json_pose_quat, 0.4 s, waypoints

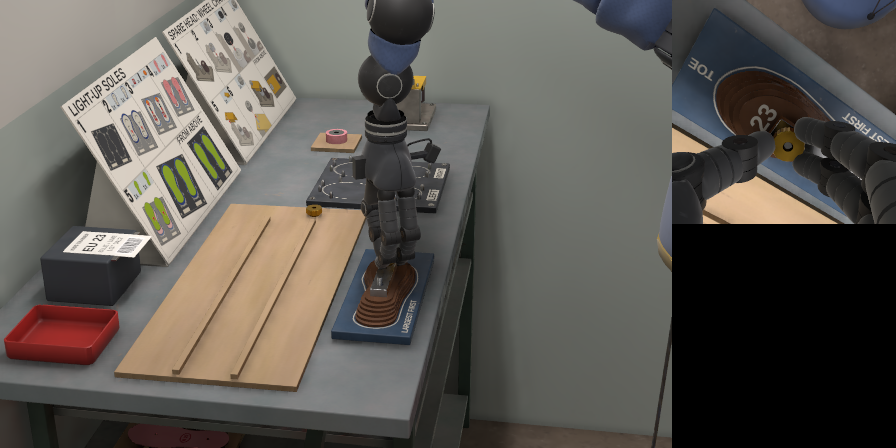R 579 -184 75, 0 0 -100, -19 98 0, 14, tips 0 -19 176, 15 18 178, -15 19 178. Camera 870 1295 789, -13 -90 -41, -99 16 -3
{"arm": {"position": [0.579, -0.184, 0.075], "rotation": [0.001, -0.096, 0.995, -0.002], "gripper": 0.014, "thumb": [0.000, -0.019, 0.176], "index": [0.015, 0.018, 0.178], "middle": [-0.015, 0.019, 0.178]}}

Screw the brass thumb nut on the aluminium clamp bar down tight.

{"arm": {"position": [0.577, -0.184, 0.075], "rotation": [0.003, 0.293, 0.956, 0.000], "gripper": 0.000, "thumb": [0.000, -0.008, 0.172], "index": [0.015, 0.008, 0.174], "middle": [-0.015, 0.010, 0.175]}}
